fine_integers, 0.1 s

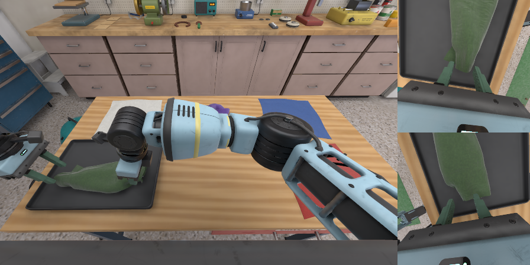R 386 193 924, 1 24 -97, 100 -1 1, 45. L 389 444 923, 0 -25 -97, -100 1 0, 45. Base. Head 0 49. Camera 167 0 1360, 66 0 -75, 0 -100 0
38571,19269,92444,-21085,-20835,-2669,4503,38944,44446,92275,20784,-20972,2679,4518,0,0,0,-11,8492

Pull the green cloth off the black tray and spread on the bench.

38570,18173,94545,-21101,-20843,-2627,4503,38948,45247,94375,20759,-20966,2653,4518,4,9,0,-5,8487
